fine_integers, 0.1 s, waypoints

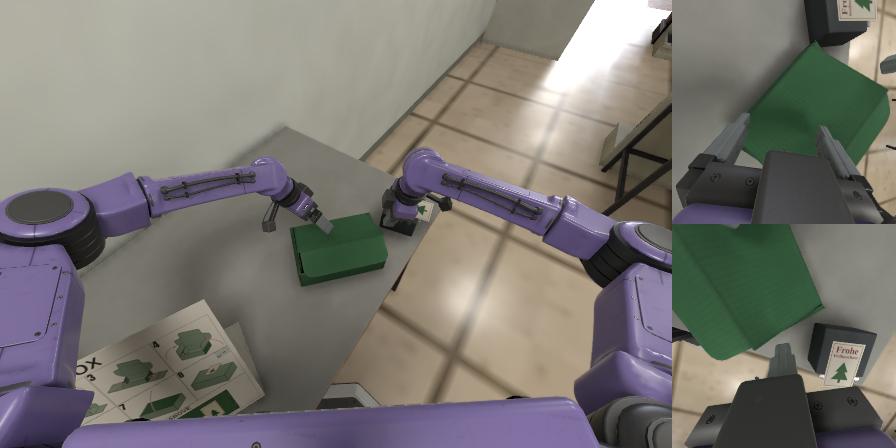R 544 -166 162, 11 16 -98, 99 -12 10, 0. L 570 32 148, 8 -43 -90, -71 -66 25, 94. Base. Head -3 54. Camera 123 -4 750, 58 -3 -81, -5 -100 0
54407,-16636,16230,-23004,-20576,-2965,0,56951,3151,14759,25379,-10412,3362,9352,0,0,0,-496,9492

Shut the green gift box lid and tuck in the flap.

54360,-16618,16166,-23002,-20545,-3058,0,53173,7404,15544,25963,-13792,3220,9400,28,0,3,-472,9492
